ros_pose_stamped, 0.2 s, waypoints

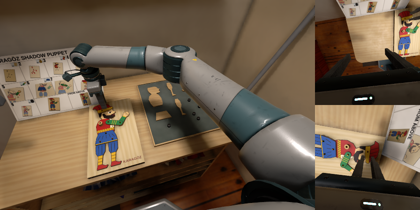R 657 104 69, 1 0 -100, 100 2 1, 24. L 529 410 295, 0 0 -100, 0 -100 0, 128. Base. Head -16 49. Camera 131 -18 603, 63 -18 -75, -28 -96 0
right_pose: {position: {x: 0.6572, y: 0.1045, z: 0.0694}, orientation: {x: 0.701, y: 0.713, z: 0.002, w: 0.002}}
right_gripper: {position: 0.0239}
left_pose: {position: {x: 0.5293, y: 0.4101, z: 0.2954}, orientation: {x: 1.000, y: 0.000, z: -0.001, w: 0.000}}
left_gripper: {position: 0.1280}
base: {forward: 0.0000, left: 0.0000, turn_left: 0.000}
head: {pan: -0.279, tilt: 0.849}

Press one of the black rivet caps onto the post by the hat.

right_pose: {position: {x: 0.6249, y: 0.0503, z: 0.0723}, orientation: {x: 0.702, y: 0.713, z: 0.000, w: 0.000}}
left_pose: {position: {x: 0.5293, y: 0.4097, z: 0.2955}, orientation: {x: 1.000, y: 0.000, z: -0.001, w: 0.000}}
base: {forward: 0.0001, left: 0.0000, turn_left: 0.000}
